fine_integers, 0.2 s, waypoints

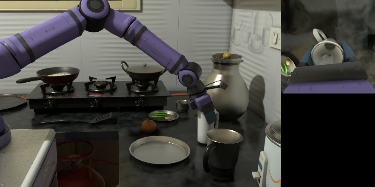R 411 -856 113, 6 -42 -91, -99 -15 0, 69. Camera -677 -515 541, 95 -7 -29, -7 -100 0
41112,-85636,11268,21348,-18437,4723,6855

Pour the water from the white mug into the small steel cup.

41184,-85611,10764,21413,-18370,4747,4969
